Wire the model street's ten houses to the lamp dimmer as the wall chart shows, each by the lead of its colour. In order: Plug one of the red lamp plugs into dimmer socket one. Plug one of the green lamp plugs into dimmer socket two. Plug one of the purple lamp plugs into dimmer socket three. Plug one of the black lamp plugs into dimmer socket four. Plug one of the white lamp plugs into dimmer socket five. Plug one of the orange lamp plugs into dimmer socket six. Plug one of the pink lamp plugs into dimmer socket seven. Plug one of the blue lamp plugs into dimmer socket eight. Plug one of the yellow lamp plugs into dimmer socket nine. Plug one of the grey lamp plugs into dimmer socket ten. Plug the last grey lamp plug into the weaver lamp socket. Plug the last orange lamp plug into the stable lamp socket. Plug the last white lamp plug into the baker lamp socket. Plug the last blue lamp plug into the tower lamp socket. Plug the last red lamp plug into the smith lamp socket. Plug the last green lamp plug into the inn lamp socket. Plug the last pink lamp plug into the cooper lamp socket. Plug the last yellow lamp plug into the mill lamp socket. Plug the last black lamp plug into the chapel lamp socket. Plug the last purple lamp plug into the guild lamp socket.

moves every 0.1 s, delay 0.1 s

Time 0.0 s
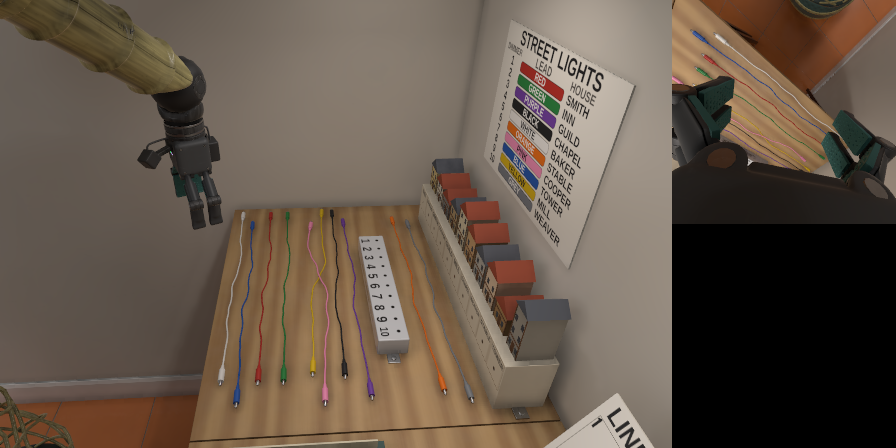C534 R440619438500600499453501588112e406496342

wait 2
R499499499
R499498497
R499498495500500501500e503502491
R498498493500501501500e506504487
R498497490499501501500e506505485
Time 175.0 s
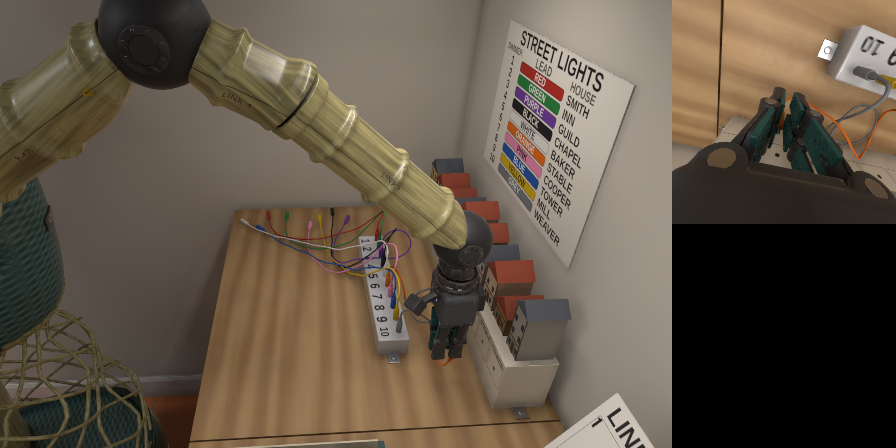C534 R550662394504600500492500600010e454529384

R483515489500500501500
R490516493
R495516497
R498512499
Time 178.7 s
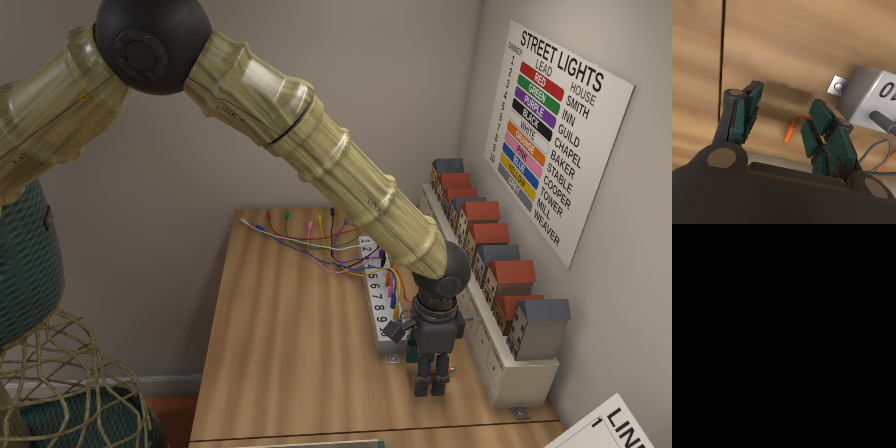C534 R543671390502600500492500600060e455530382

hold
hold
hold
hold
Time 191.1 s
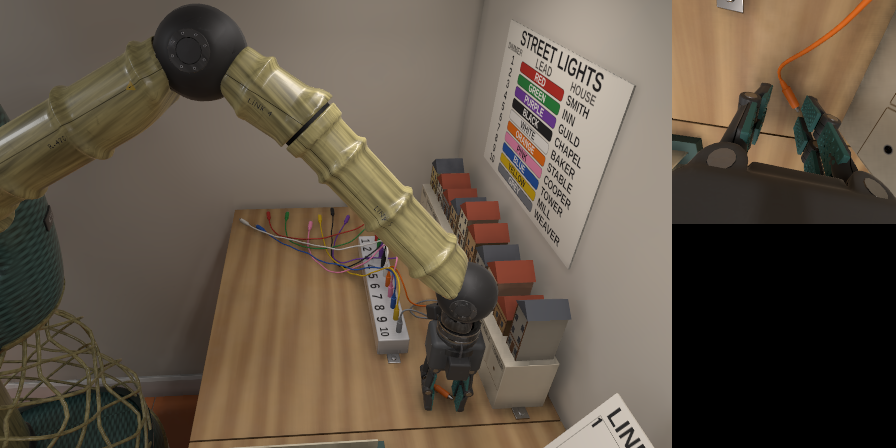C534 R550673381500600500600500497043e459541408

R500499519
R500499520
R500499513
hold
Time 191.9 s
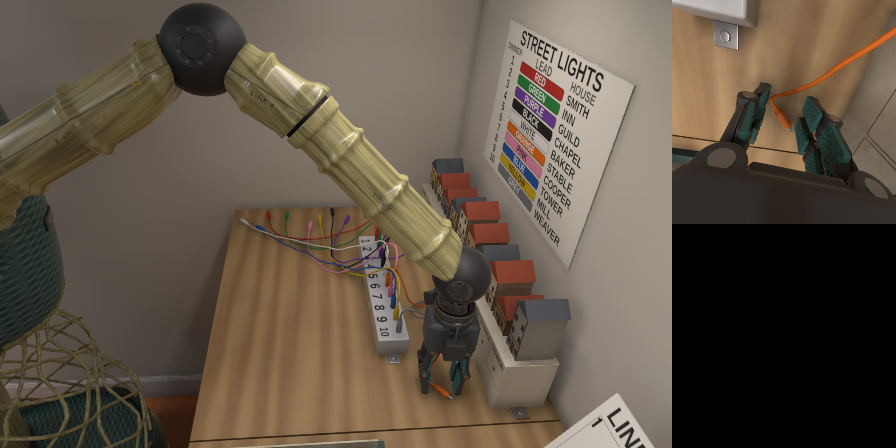C534 R550673389500600498600500497043e458541414

R500501500
R500503500
R500505500
R500505500
R499505500
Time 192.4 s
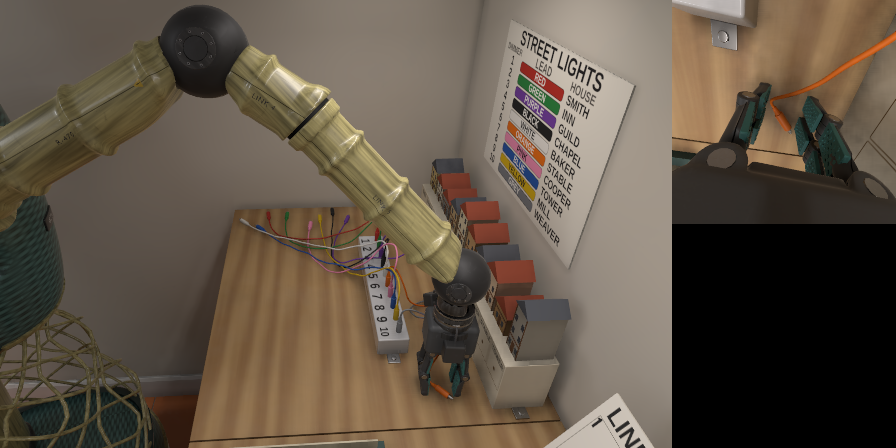C534 R550675389500600498600500497043e459542413

R499499500
hold
hold
hold
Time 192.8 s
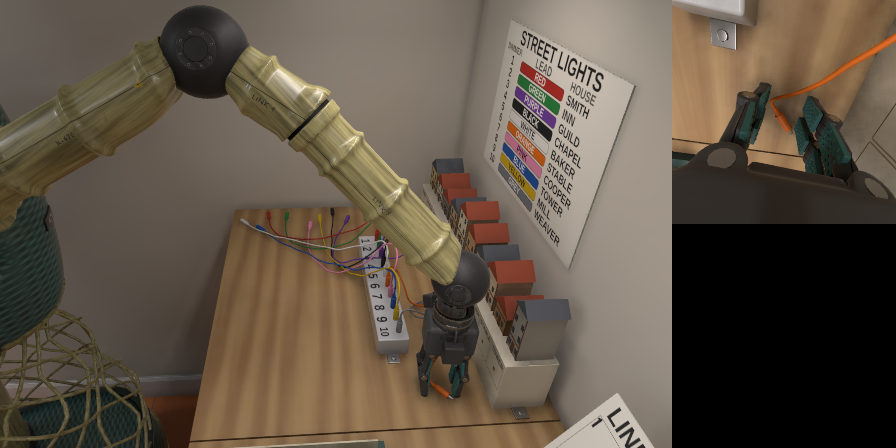C534 R550675389500600498600500497043e459542413

hold
R500500501
R500500501500500500487
hold
hold
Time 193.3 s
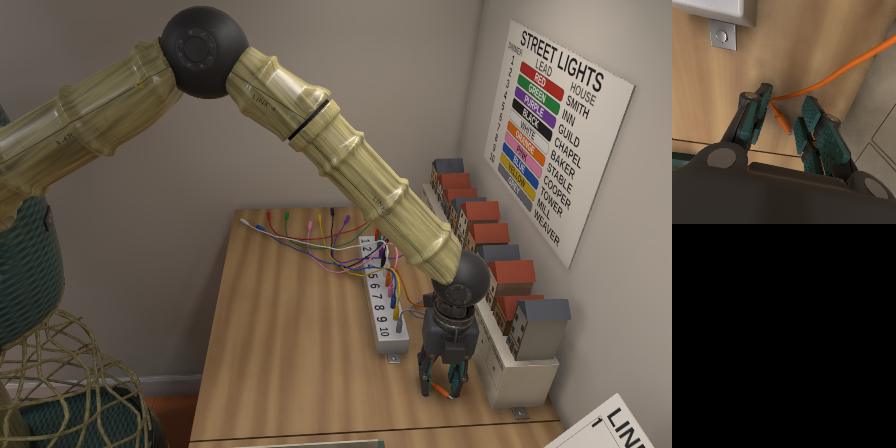C534 R550675389500600498600500497030e459542414

hold
R499500500499500499490
hold
R500500500500500500500
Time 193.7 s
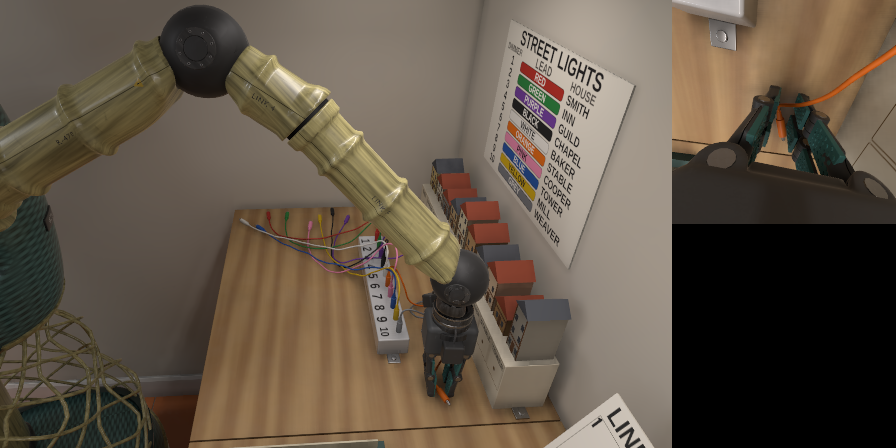C534 R550675389501600497600499497020e459542414

hold
R500500500500500500480
hold
hold
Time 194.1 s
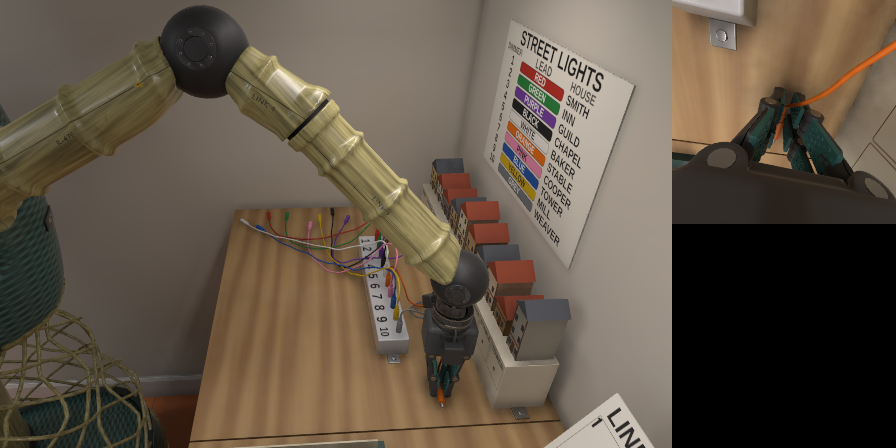C534 R550675389500600497600500497010e459542414

hold
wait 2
R500499500500500500510
R500499500500500500507
hold
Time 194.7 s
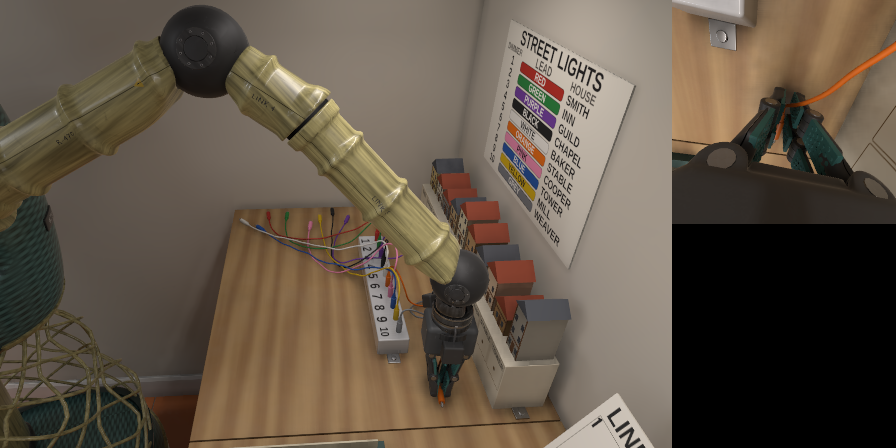C534 R550675389500600497600499497019e459542414

hold
hold
R499500496
R499500493
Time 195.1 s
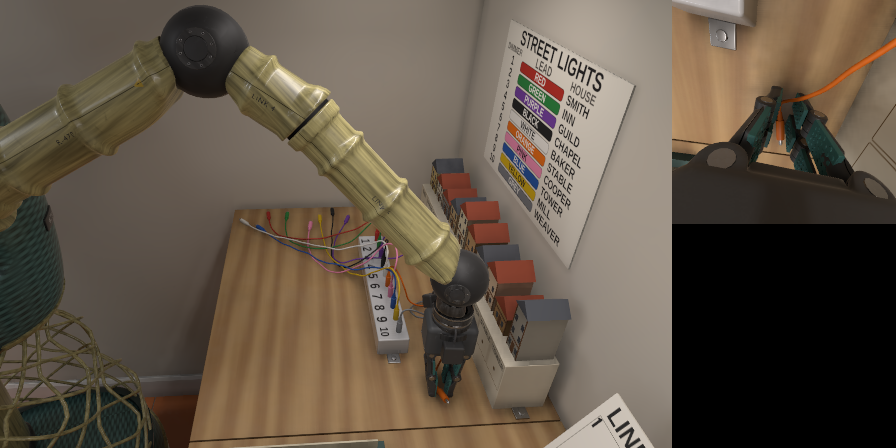C534 R550675389500600497600500497017e459542413

hold
hold
R500500500500500500484
hold
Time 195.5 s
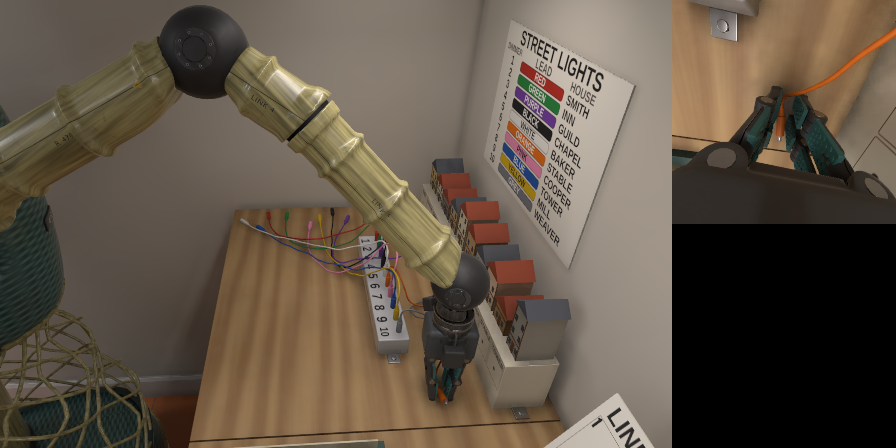C534 R550675387500600497600500497017e459542412

hold
hold
R500499501
hold
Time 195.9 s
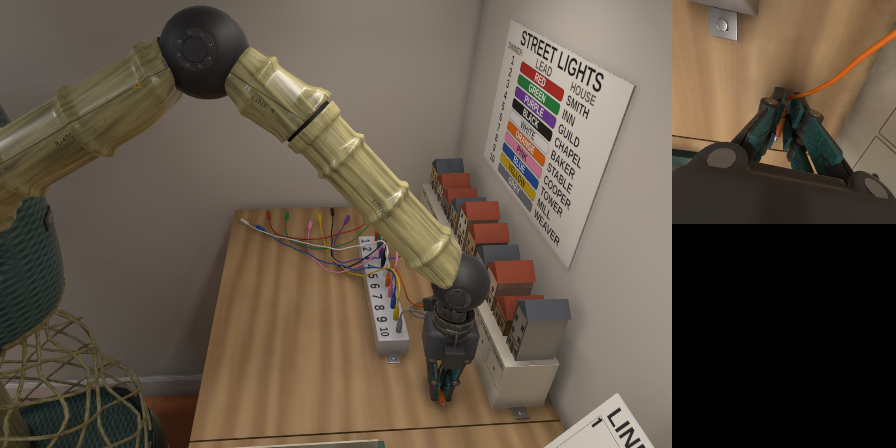C534 R550675387500600498600500497010e459542412

hold
R500499500500500500534
hold
hold
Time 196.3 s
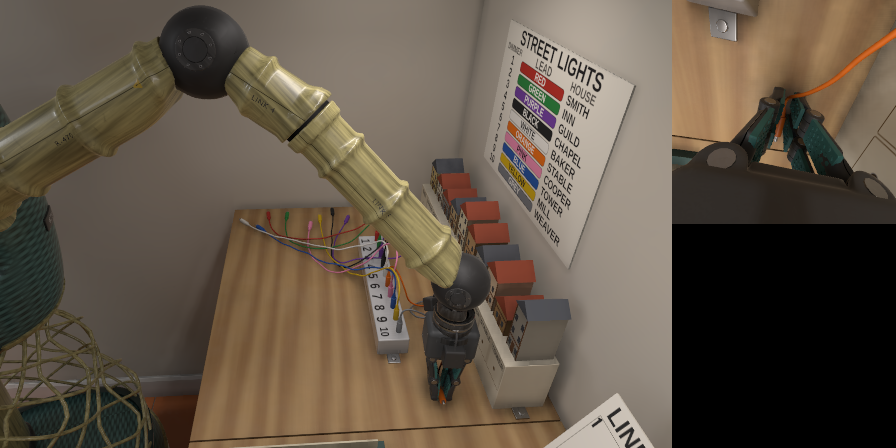C534 R550675387500600498600500497028e459542412

hold
hold
hold
hold
